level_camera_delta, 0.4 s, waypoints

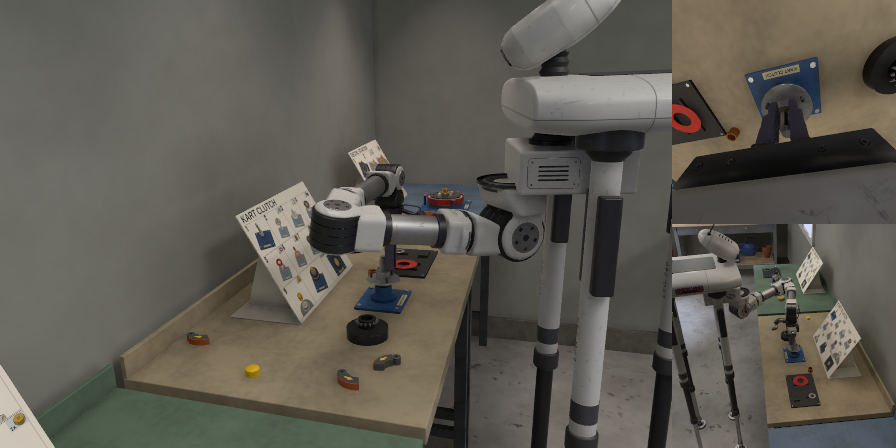R 119 479 1345, 1 100 0, -32 1 -95, 14. Base. Camera 584, -1 26 96, 100 4 0

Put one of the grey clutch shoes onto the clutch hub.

R483444483500510500500
